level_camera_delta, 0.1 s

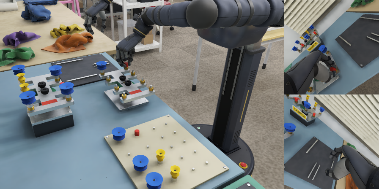R -213 365 1188, 1 100 0, -87 0 -49, 37, tips 15 21 124, 24 72 125, 6 73 125, -10 40 66, -21 39 59. L -67 452 1002, 0 100 0, 91 0 42, 7, tips 14 -33 124, 24 -55 125, 6 -57 126, -10 -43 56, -22 -42 51. Base. Camera 547, 0 52 85, 100 -1 0

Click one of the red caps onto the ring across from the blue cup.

R500500500500500500501t500500500i500500500m500500501r500500500l499500500 L500500500500500500493t502489497i499505498m500508496r500500500l501500500
